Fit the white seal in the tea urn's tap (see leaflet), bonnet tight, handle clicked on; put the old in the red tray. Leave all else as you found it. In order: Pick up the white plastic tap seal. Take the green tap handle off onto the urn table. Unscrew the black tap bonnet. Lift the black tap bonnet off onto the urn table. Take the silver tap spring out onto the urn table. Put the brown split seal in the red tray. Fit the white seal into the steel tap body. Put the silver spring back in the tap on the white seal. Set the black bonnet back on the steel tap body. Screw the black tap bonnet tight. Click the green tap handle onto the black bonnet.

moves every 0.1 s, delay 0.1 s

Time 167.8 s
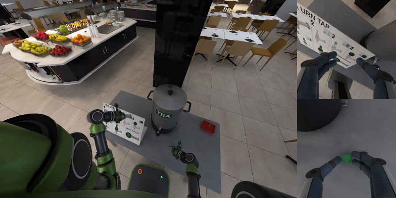C552 R561743303511586549598500478022t500480646i512520647m488519647e548657198 L459668338515590541598481504047t500533645i512468647m488468647e455663242

Rt500506500i500494500m500494500
Rt500505500i500495500m500495500
R500500500t500501500i500499500m500494500
Rt500505498i500495498m500496498
Rt500514494i500489496m500490496
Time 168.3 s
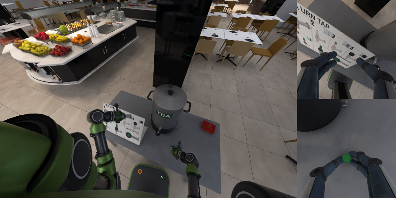C552 R561743303511586549598500478012t500485646i512515647m488513647e548657198 L459668338515590541598481504047t500533645i512468647m488468647e455663242

Rt500521490i500483493m500485493
R500498499t500517492i500486494m500488495
R500496499i500485494
R498489500
R496481501500499500500
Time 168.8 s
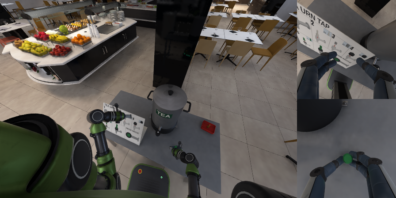C552 R561742303511586549598500478008t500488645i512514647m488512646e548657198 L459668337515590541598481504047t500533645i512468647m488468647e455663242

R490470504499498499500
R483461507499498499500
R474453510498497499500
R466448511498496499500
R460446514498495499500
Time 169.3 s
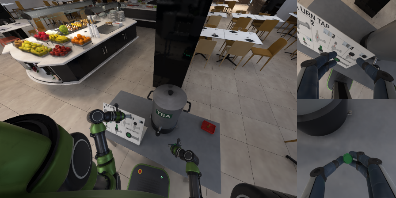C552 R556730306511587548598499480008t500488645i512514647m488512646e551656194 L459668338515590541598481504047t500533645i512468647m488468647e455663242

R457447515498496499500
R455448517498496498500i500484493m500487494
R453450517497496498500t500517492i500483493m500486494
R453453517497495498500
R455459517497494499500t500518492i500482493
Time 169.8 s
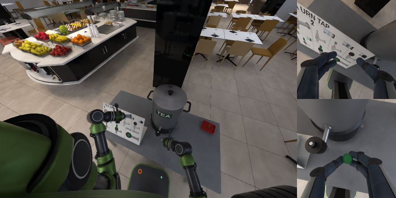C552 R538707312511588546599495487008t500488645i512514647m488511646e564658199 L459668338515590541598481504047t500533645i512468647m488468647e455663242

R462467515497494499500t500519491i500481492m500485493
R470477511497494499500t500520490m500484492
R480486507497496500500i500481491
Rm500484493
hold
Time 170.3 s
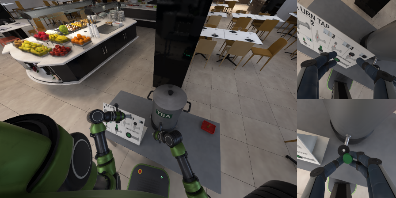C552 R523694318509590542600493495008t500488645i512514647m488511646e565662214 L459668337515590541598481504047t500533645i512468647m488468647e455663241

Rt500516493i500483493m500487494
hold
hold
R500501506501499500500
R500502512502499500500
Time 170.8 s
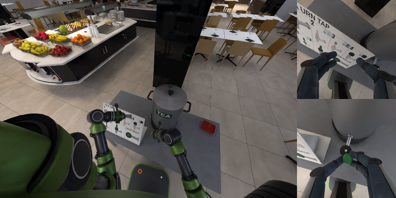C552 R522694318508591542600493495008t500488645i512514647m488511646e564662216 L459668337515590541598481504047t500533645i512468647m488468647e455663242

R500504515503500500500
R500506513
R500509507
R500511503
R500512500
